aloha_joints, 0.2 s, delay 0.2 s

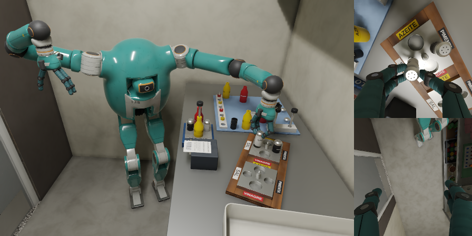R joints 116 126 -59 130 127 -108 -22, 271 -387 286, 0 0 -100, 50 87 0, 126, tips 0 -75 146, 12 74 147, -12 74 147. L joints 90 67 -50 59 -99 101 19, 606 423 103, -4 1 -100, 99 13 -4, 21, tips 0 19 143, 12 -19 146, -12 -19 146. Torso joints 408. Base. Camera 1298 -195 707, -81 27 -53, 32 95 0
[1.577, 1.162, -0.865, 1.029, -1.726, 1.765, 0.334, 0.16, 0.000, 0.019, 0.143, 0.012, -0.019, 0.146, -0.012, -0.019, 0.146, 2.029, 2.195, -1.023, 2.260, 2.211, -1.879, -0.379, 1.00, 0.000, -0.075, 0.146, 0.012, 0.074, 0.147, -0.012, 0.074, 0.147, 0.408, 0.000, 0.000, 0.000]

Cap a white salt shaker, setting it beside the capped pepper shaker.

[1.557, 1.155, -0.869, 1.032, -1.729, 1.746, 0.337, 0.04, 0.000, -0.020, 0.118, 0.012, 0.014, 0.129, -0.012, 0.016, 0.128, 2.029, 2.195, -1.024, 2.260, 2.211, -1.878, -0.379, 1.00, 0.000, -0.075, 0.146, 0.012, 0.074, 0.147, -0.012, 0.074, 0.147, 0.408, 0.000, 0.000, 0.000]
